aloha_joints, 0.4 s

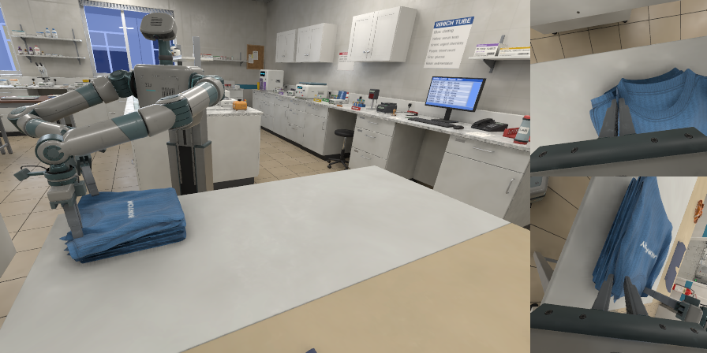R joints 62 45 -86 124 -139 48 125, 566 -50 101, 42 57 -71, 42 57 71, 25. L joints 84 8 -100 52 -87 78 -11, 762 66 85, 0 0 -100, -81 -58 0, 4. Torso joints 748. Base. Camera 1295 719 555, -91 -16 -38, -19 98 4
[1.474, 0.146, -1.750, 0.901, -1.527, 1.357, -0.191, 0.03, 1.080, 0.789, -1.498, 2.168, -2.432, 0.841, 2.174, 0.19, 0.748, 0.000, 0.000, 0.000]

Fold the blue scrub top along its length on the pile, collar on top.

[1.475, 0.148, -1.750, 0.904, -1.527, 1.357, -0.189, 0.05, 1.080, 0.791, -1.497, 2.167, -2.427, 0.837, 2.172, 0.16, 0.748, 0.000, 0.000, 0.000]
